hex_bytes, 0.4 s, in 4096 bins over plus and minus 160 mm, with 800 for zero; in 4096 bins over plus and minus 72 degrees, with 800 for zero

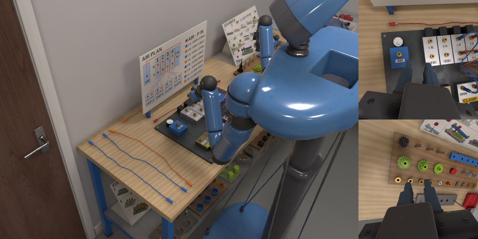R 502 1041 1853, 5 93 37, 25 -37 89, 24. L 83 1075 1351, -28 84 46, 83 -2 55, 24. Base. Camera 1279, 1 66 75, 100 -2 0

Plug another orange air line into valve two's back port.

800800800800800800BD88764AE9EA8A579BB60BD8800800800
